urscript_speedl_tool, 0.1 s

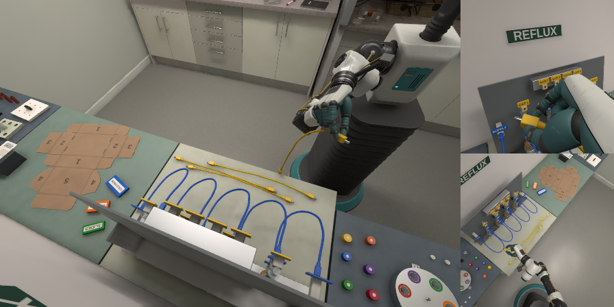R 268 425 350, 8 58 -81, -86 -38 -35, 3, tips 16 34 124, 16 60 125, 7 45 63, -10 43 56, -22 42 51. Base. Camera 1679, -3 82 57, 100 4 0

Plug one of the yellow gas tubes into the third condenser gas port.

speedl(in_tool([0.006, -0.012, -0.018, 0.00, 0.00, 0.00]), a=5)
rq_move(255)
set_thumb([0.000, 0.000, 0.000])
set_index([0.000, 0.000, 0.000])
set_middle([0.000, 0.000, 0.000])
set_ring([0.000, 0.000, 0.000])
set_little([0.000, 0.000, 0.000])
set_base([0.036, -0.020, -0.05])
